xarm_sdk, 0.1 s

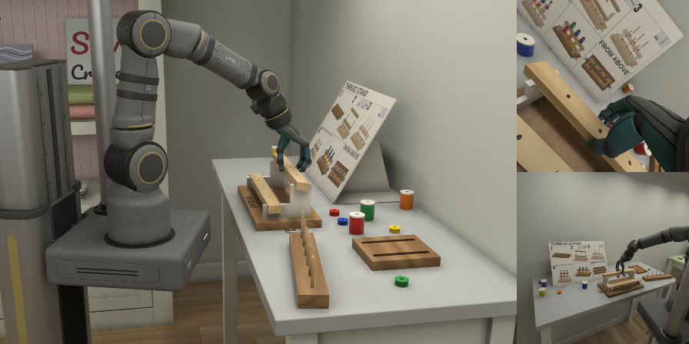R 360 248 103, -17 -6 -98, 94 30 -17, 25, tips 12 20 105, 20 58 105, 5 58 105. Base. Camera 455 -1139 465, -12 96 -26, 99 12 0
arm.set_servo_cartesian([360.2, 248.0, 102.9, -169.9, 0.3, 107.7])
arm.set_gripper_position(263)
arm.move_thumb(12.5, 20.3, 104.6)
arm.move_index(20.1, 57.8, 105.5)
arm.move_middle(5.1, 57.9, 105.0)
base.move(0.0, 0.0, 0.0)

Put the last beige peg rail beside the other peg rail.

arm.set_servo_cartesian([360.4, 248.1, 100.8, -174.8, 0.4, 107.6])
arm.set_gripper_position(107)
arm.move_thumb(14.0, 36.9, 100.1)
arm.move_index(19.0, 48.9, 102.6)
arm.move_middle(5.4, 50.3, 102.2)
base.move(0.2, 0.1, 0.0)
